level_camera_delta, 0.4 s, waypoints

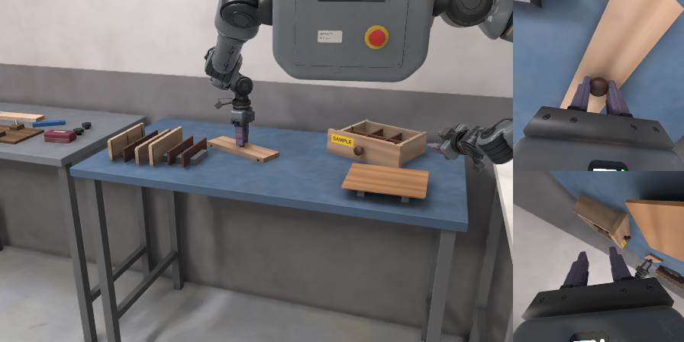R 545 502 1500, -17 29 94, -66 68 -33, 40. L -57 612 1852, 0 100 0, 39 -1 92, 31. Base. Camera 654, 0 37 93, 100 1 0

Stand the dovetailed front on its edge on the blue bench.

R500496499 L500502496500504500469 B500500500
